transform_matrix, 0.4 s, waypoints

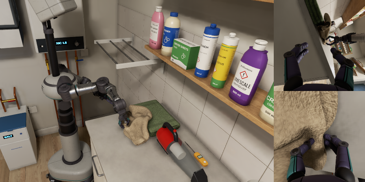R 315 -462 15, 21 0 -98, -98 0 -21, 19, tips 0 -15 96, 8 15 97, -8 15 97. L 321 -176 23, 38 -92 -8, -43 -25 87, 45, tips 0 29 96, 8 -28 97, -8 -28 97. Camera -66 -1328 843, 40 76 -51, 90 -43 6
right matrix: -0.001 -0.977 0.212 0.315 -1.000 0.001 0.002 -0.462 -0.002 -0.212 -0.977 0.015; gripper: 0.019; thumb: 0.000 -0.015 0.096; index: 0.008 0.015 0.097; middle: -0.008 0.015 0.097
left matrix: 0.818 -0.434 0.378 0.321 0.293 -0.250 -0.923 -0.176 0.495 0.866 -0.078 0.023; gripper: 0.045; thumb: 0.000 0.029 0.096; index: 0.008 -0.028 0.097; middle: -0.008 -0.028 0.097

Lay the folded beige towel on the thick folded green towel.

right matrix: -0.001 -0.977 0.212 0.320 -1.000 0.002 0.002 -0.462 -0.003 -0.212 -0.977 0.015; gripper: 0.000; thumb: 0.000 -0.008 0.096; index: 0.008 0.007 0.097; middle: -0.008 0.007 0.097
left matrix: 0.817 -0.435 0.379 0.321 0.295 -0.250 -0.922 -0.177 0.496 0.865 -0.076 0.023; gripper: 0.046
